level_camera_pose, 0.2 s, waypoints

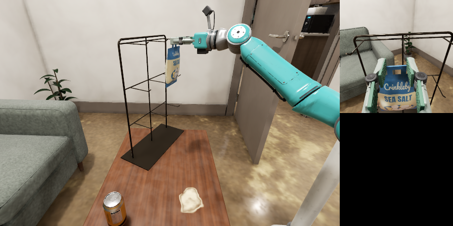R 27 59 730, -87 6 49, 49 0 87, 35. Camera 628, 0 46 89, 100 0 0
R507515433413506549549500587035

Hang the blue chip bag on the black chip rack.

R506514434414511549549500587035
